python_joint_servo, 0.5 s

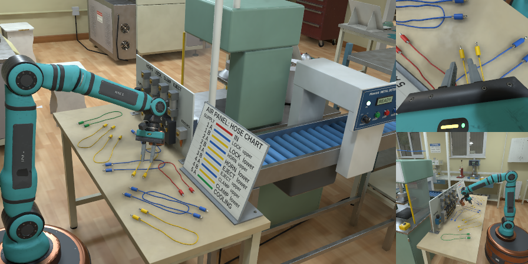R joints 15 2 115 -21 83 -42, 527 -209 65, -40 -26 -88, -55 83 1, 26. Camera -533 -1411 984, 68 59 -44, 68 -73 5
arm.servo_j([0.263, 0.033, 2.010, -0.369, 1.456, -0.740])
arm.gripper.move(0.026)

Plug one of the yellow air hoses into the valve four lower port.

arm.servo_j([0.286, 0.021, 2.063, -0.393, 1.405, -0.744])
